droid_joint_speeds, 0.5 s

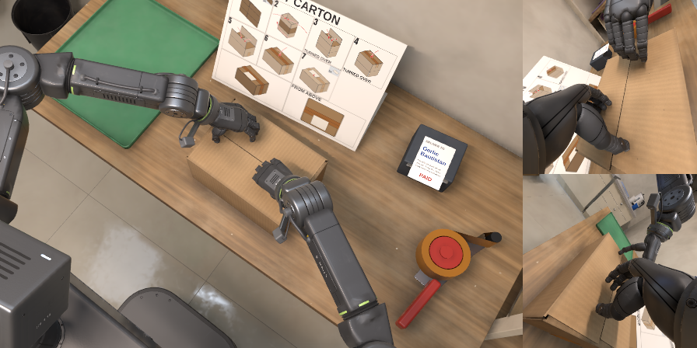R joints 75 47 -80 108 -94 51 148, 506 -74 150, 26 2 -97, 8 100 4, 36, tips 13 16 104, 19 68 106, 4 61 105, -10 61 102, -23 62 92. L joints 93 38 -104 98 81 -41 15, 553 66 135, 0 -1 -100, -65 76 -1, 64, tips 13 0 104, 17 -78 105, 3 -77 104, -11 -78 102, -23 -79 90. Torso joints 707. Base. Camera 192 -275 1182, 29 21 -93, 59 -81 0

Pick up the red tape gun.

[-0.72, 0.27, 0.50, -0.24, 0.89, -0.76, -0.83, 0.39, 0.000, 0.005, 0.002, -0.004, -0.015, 0.003, 0.000, 0.005, 0.000, 0.000, 0.010, 0.000, 0.000, 0.007, 0.000, 0.00, 0.00, 0.00, 0.00, 0.00, 0.00, 0.00, 0.21, 0.000, 0.000, 0.000, 0.000, 0.000, 0.000, 0.002, -0.001, 0.001, 0.000, 0.000, 0.000, 0.000, 0.000, 0.000, 0.001, 0.000, 0.000, 0.000]
